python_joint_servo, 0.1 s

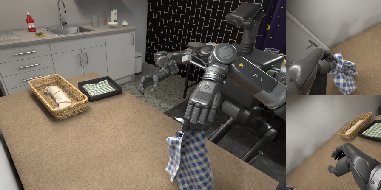R joints 67 60 -63 135 14 -63 145, 526 -139 171, 57 73 -37, 79 -61 0, 30, tips 15 24 124, 21 69 125, 4 69 125, -13 70 121, -28 72 109. L joints 104 40 -68 98 50 -107 73, 590 240 255, 15 6 -99, -85 -50 -16, 0, tips 17 -52 123, 21 -69 125, 4 -62 125, -12 -62 121, -28 -64 110. Torso joints 195. Base. Camera 937 552 603, -42 -76 -50, -88 47 4
right.servo_j([1.173, 1.042, -1.107, 2.360, 0.239, -1.106, 2.536])
right.gripper.move(0.030)
right.move_thumb(0.015, 0.024, 0.124)
right.move_index(0.021, 0.069, 0.125)
right.move_middle(0.004, 0.069, 0.125)
right.move_ring(-0.013, 0.070, 0.121)
right.move_little(-0.028, 0.072, 0.109)
left.servo_j([1.816, 0.696, -1.180, 1.712, 0.870, -1.866, 1.280])
left.gripper.move(0.000)
left.move_thumb(0.017, -0.052, 0.123)
left.move_index(0.021, -0.069, 0.125)
left.move_middle(0.004, -0.062, 0.125)
left.move_ring(-0.012, -0.062, 0.121)
left.move_little(-0.028, -0.064, 0.110)
torso.move(0.195)
base.move(0.000, 0.000, 0.000)

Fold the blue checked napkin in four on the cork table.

right.servo_j([1.170, 1.043, -1.108, 2.359, 0.237, -1.104, 2.537])
left.servo_j([1.907, 0.639, -1.227, 1.666, 0.898, -1.876, 1.313])
left.move_thumb(0.016, -0.060, 0.119)
left.move_index(0.021, -0.066, 0.124)
left.move_middle(0.004, -0.058, 0.124)
left.move_ring(-0.012, -0.062, 0.122)
left.move_little(-0.028, -0.064, 0.109)
